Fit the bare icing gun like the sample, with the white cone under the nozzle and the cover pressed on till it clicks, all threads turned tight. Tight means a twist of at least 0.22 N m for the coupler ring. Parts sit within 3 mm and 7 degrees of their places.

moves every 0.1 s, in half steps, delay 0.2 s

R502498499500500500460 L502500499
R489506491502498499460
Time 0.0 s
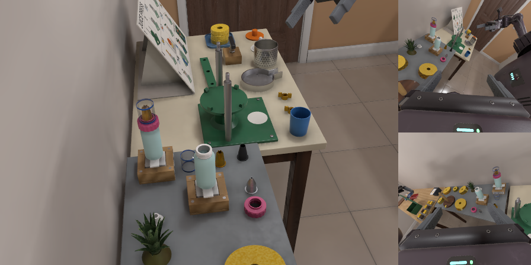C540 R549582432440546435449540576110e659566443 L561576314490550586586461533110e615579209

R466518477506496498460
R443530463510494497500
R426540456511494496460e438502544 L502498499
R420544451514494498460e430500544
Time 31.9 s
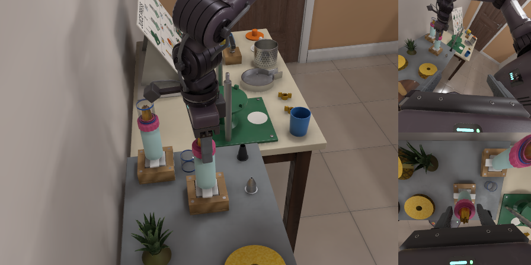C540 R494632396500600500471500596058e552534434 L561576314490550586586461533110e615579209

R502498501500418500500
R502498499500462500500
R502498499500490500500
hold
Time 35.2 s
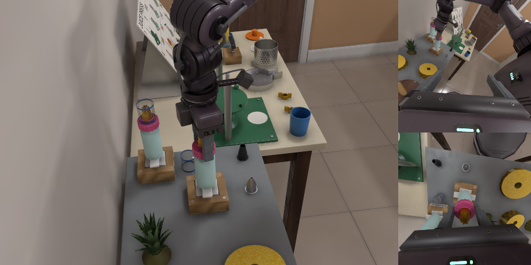C540 R494632396500600500523500403047e552541437 L561576314490550586586461533110e616579209

R504498499500540500500
hold
hold
hold
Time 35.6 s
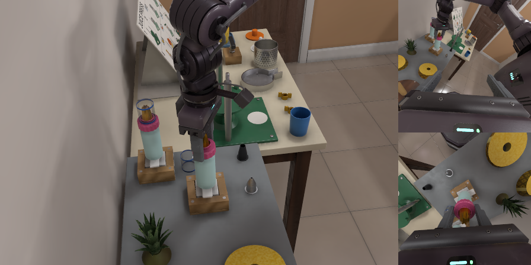C540 R494632396500600500464500407047e552541437 L561576314490550586586461533110e616579209

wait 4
R504498499499500498511
hold
hold
hold
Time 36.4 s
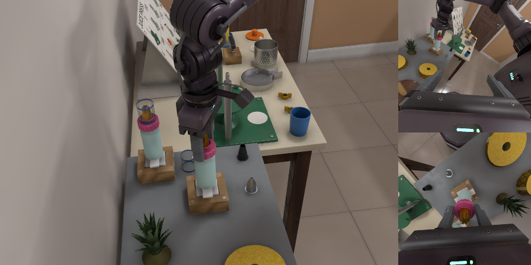C540 R494632396500600500464500407047e552541437 L561576314490550586586461533110e616579209

R502498501
hold
R502500499500476500500
R502500499500430500500
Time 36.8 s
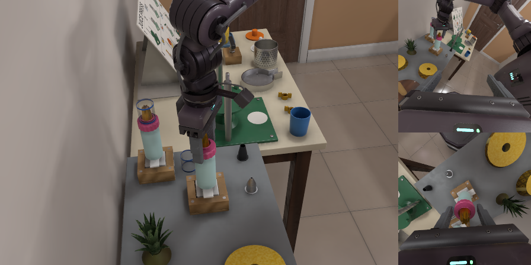C540 R494632396500600500464500407058e552541436 L561576314490550586586461533110e616579209

R502498499500400500500e498482492
R502498501500392500500
R502496499498392501500
R502498499500392500500e498484492
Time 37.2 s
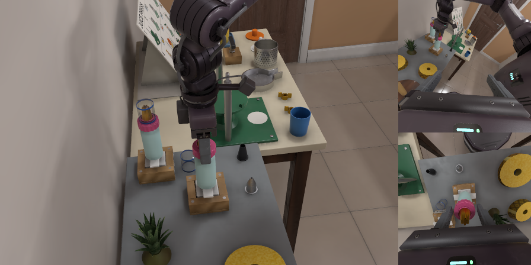C540 R494632396500600500519500402058e552539436 L561576314490550586586461533110e616579209

R502500501500392500500
R502498499500390500500
R502498499500390500500
R504498499500390500500
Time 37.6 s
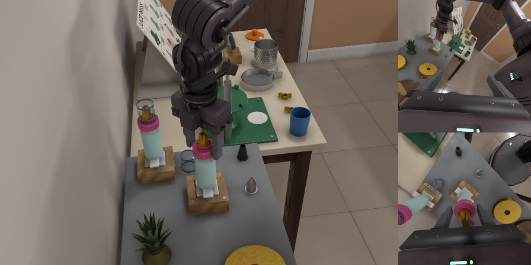C540 R494632396501600500585500448058e552536435 L561576314490550586586461533110e615579209

R504498501500392500500e500500500
R502498501498392501500
R502500501500392500500
R500498500501390502500e498506499
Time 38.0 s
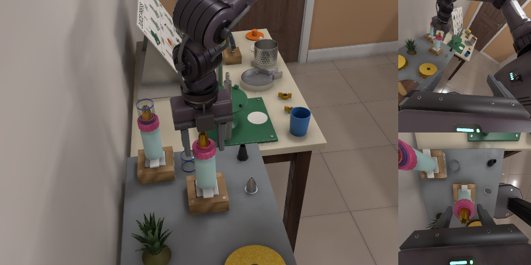C540 R494632396500600500596500528058e552535434 L561576314490550586586461533110e615579209

R502498499500390500500
R502498501500392500500e498504499
R502496499498392501500
R504500499500392500500e496500495
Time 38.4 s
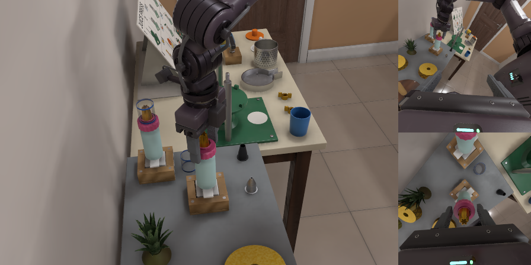C540 R494632396500600500543500590058e552535434 L561576314490550586586461533110e615579209

R502500499500390500500e497502497
R502498499500390500500
R502498501500392500500e497502497
R502498499500392500500
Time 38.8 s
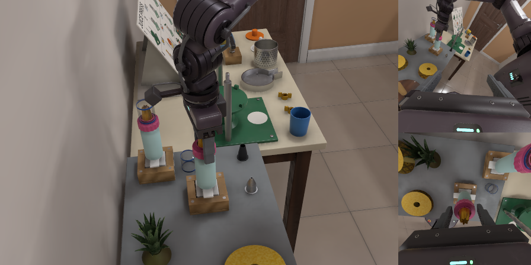C540 R494632396500600500462500593058e552535434 L561576314490550586586461533110e615579209

R502498501500416500500
R502496499500460500500
R502500501500490500500
R502500499
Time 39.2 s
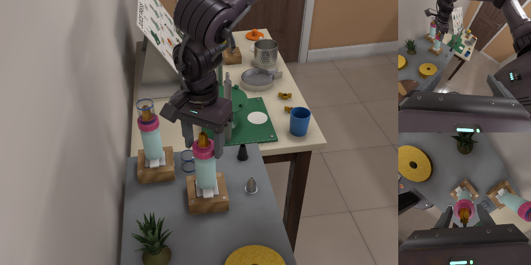C540 R494632396500600500412500548058e552534434 L561576314490550586586461533110e615579209

R502498499500500500479
hold
R502498501
hold
hold
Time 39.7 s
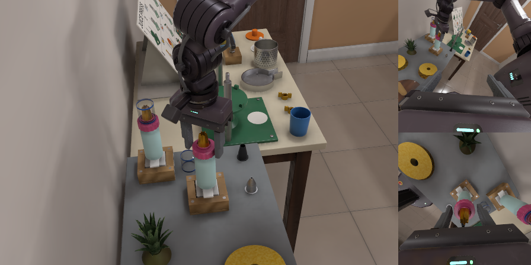C540 R494632396500600500411500546057e552534434 L561576314490550586586461533110e615579209

hold
R504498499500526500500
R504500499500570500500
R504500499500600500500
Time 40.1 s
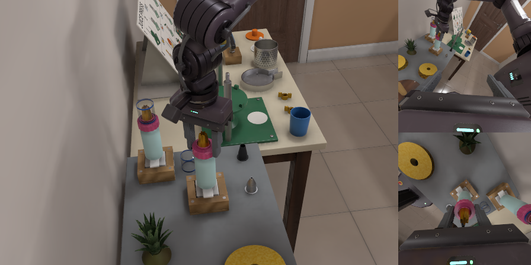C540 R494632396500600500413500549047e552534434 L561576314490550586586461533110e615579209

R504500501500608500500
R502500501500610500500
R502500501500610500500e496514499
R504500499500610500500
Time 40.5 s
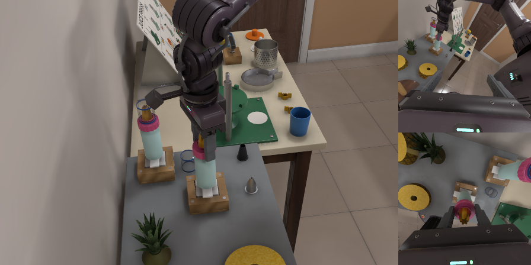C540 R494632396500600500468500595047e552537435 L561576314490550586586461533110e615579209

R504500499500608500500
R502500499500608500500e498508499
R502500501500610500500e496496493
R504500499500610500500
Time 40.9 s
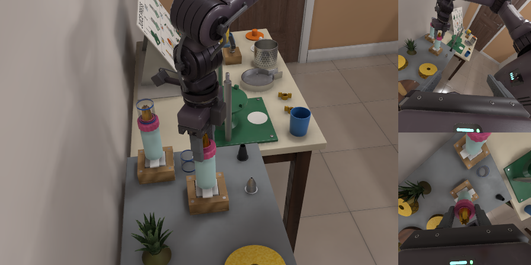C540 R494632396500600500549500587047e552541437 L561576314490550586586461533110e616579209

R504500499500608500500e498506499
R502500499500610500500e493498492
R502500501500610500500
R504500499500608500500e497502497
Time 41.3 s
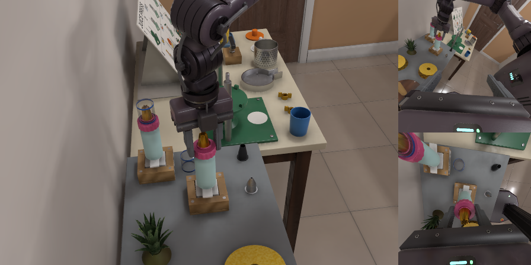C540 R494632396500600500598500522047e552541437 L561576314490550586586461533110e615579209

R504500501500608500500e496492493
R504500499499610498500
R502500499499610498500e494506494
R502500499499608498500e493500492
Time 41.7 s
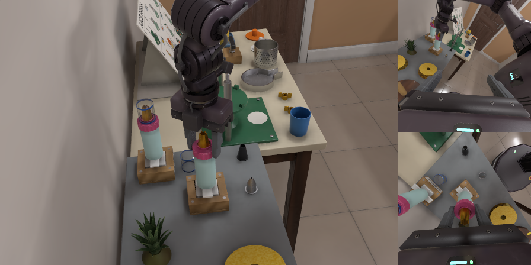C540 R494632396499600500582500442047e552540437 L561576314490550586586461533110e615579209

R504500501500610500500
R504500499500610500500e494510495
R504500499499610498500
R504500501499584498500
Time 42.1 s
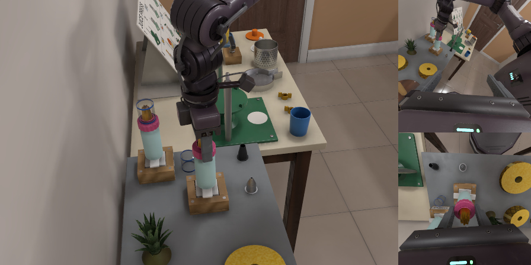C540 R494632396499600500512500401047e552542437 L561576314490550586586461533110e615579209

R504500501500540500500
hold
hold
R502500499499500498511
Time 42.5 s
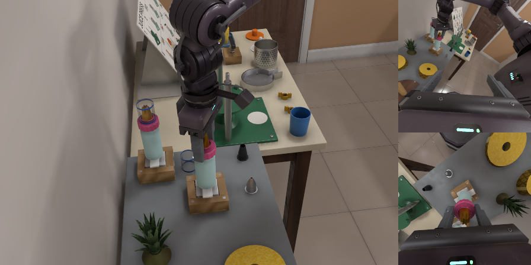C540 R494632396500600500463500407047e552544437 L561576314490550586586461533110e616579209

hold
hold
hold
hold
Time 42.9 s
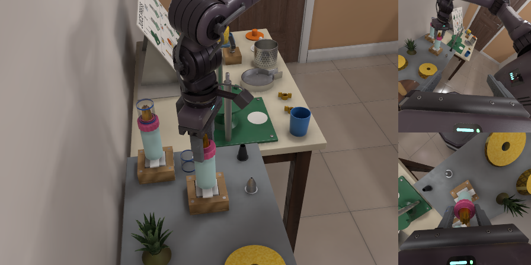C540 R494632396500600500463500407047e552544437 L561576314490550586586461533110e616579209

hold
R502498501501492502500
R502498501501456502500
R502498499500416500500e495484491
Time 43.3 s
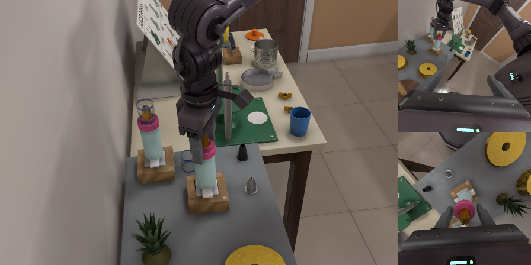C540 R494633396500600500464500407058e552544437 L561576314490550586586461533110e616579209

R502496499500400500500
R502496499500398500500
R502498499500396500500
R502500499500396500500e495484489
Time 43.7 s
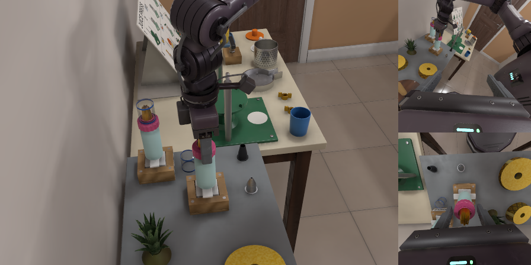C540 R494632396500600500525500403058e552541437 L561576314490550586586461533110e615579209

R502498499500396500500
R502498501500396500500
R504498501500396500500
R504498499500396500500e494484487
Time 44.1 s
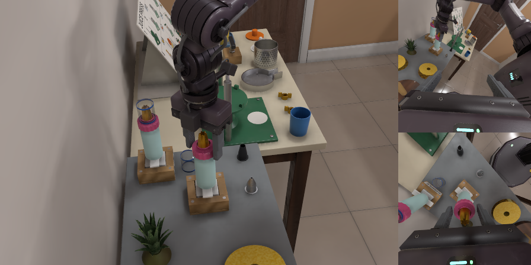C540 R494632396500600500587500450058e552538436 L561576314490550586586461533110e615579209

R502498499500396500500
R500498500500396500500
R502500501500398500500e496498495
R502498499498398501500e498506501
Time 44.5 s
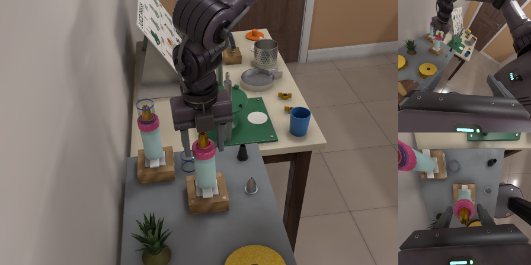C540 R494632396500600500596500527058e552535434 L561576314490550586586461533110e615579209

R502498501500396500500
R502498501501396502500
R502498499500396500500e498506499
R502498499500396500500
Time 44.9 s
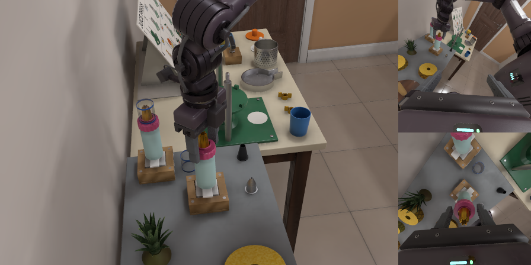C540 R494633396500600500548500588058e552535434 L561576314490550586586461533110e616579209

R502500499500396500500e497504497
R502498499500396500500
R504498501500398500500e497502497
R504498499498396501500
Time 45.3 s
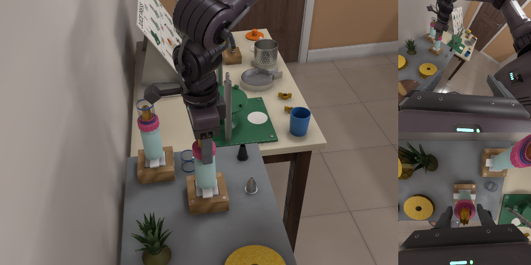C540 R494633396500600500471500596058e552535434 L561576314490550586586461533110e616579209

R502500501500396500500e496500495
R502498499500404500500
R502498499500440500500
hold
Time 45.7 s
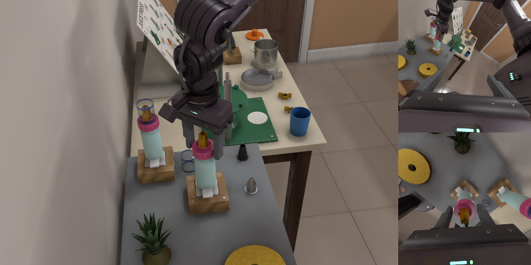C540 R494633396500600500412500547058e552535434 L561576314490550586586461533110e615579209

R502498501500498500500e495508497
R502498501500500500479
hold
hold
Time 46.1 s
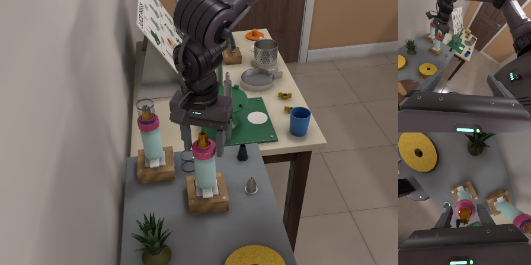C540 R494632396500600500405500531058e552535434 L561576314490550586586461533110e615579209

hold
hold
hold
hold
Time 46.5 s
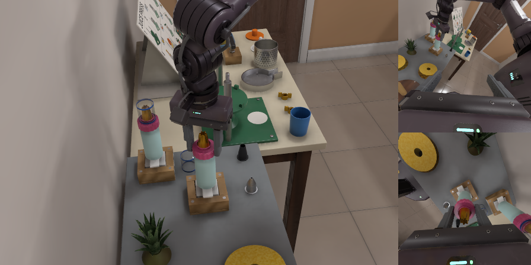C540 R494633396500600500405500531047e552535434 L561576314490550586586461533110e616579209

hold
R502498499500544500500
R502498499500590500500
R504498499500604500500
R504500499500604500500
R502498499500604500500
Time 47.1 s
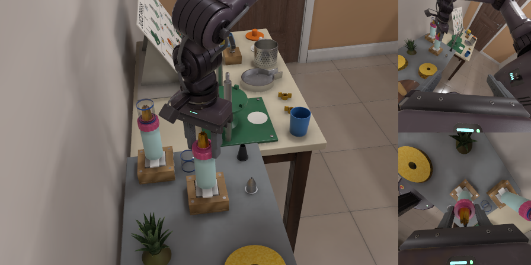C540 R494633396500600500420500560047e552537435 L561576314490550586586461533110e616579209

R502498499500604500500e498512501
R502500499500604500500
R504498499501604502500
R504498501501604502500e496496495
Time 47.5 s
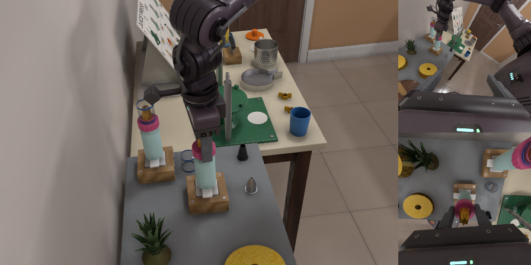C540 R494633396500600500488500599047e552540436 L561576314490550586586461533110e616579209

R502498501500604500500
R502500499500604500500
R502500499502604499500e493496490
R502498501500604500500
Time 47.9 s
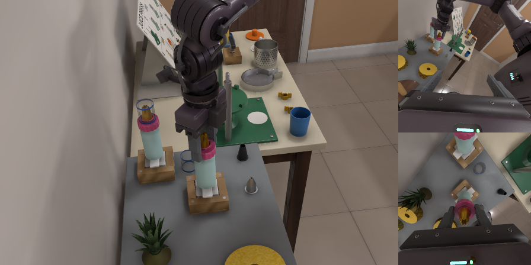C540 R494633396500600500562500578047e552541437 L561576314490550586586461533110e616579209

R504498501500604500500e497504497
R504498501502604499500e493494490
R504498501501604498500
R504498501499604498500e494506494
